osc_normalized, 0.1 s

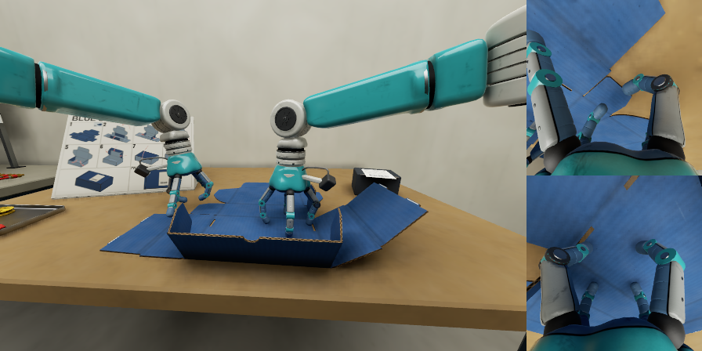R 527 -55 15, 0 1 -100, 8 100 1, 79, tips 0 -46 123, 46 0 124, 0 46 123, -46 0 123. L 602 185 29, -2 -17 -99, 9 98 -17, 33, tips 0 23 111, 96 0 109, 0 -23 111, -94 0 110. Base. Head 0 14. Camera 169 0 208, 97 0 -25, 0 -100 0

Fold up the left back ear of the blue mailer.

[0.000, 0.000, 0.000, 0.000, 0.000, 0.000, -0.25, 0.000, 0.000, 0.000, 0.000, 0.000, 0.000, 0.000, 0.000, 0.000, 0.000, 0.000, 0.000, 0.001, -0.007, -0.040, 0.000, 0.000, 0.000, 0.48, 0.000, 0.000, 0.000, 0.000, 0.000, 0.000, 0.000, 0.000, 0.000, 0.000, 0.000, 0.000, 0.000, 0.000, 0.000, 0.000, 0.000]
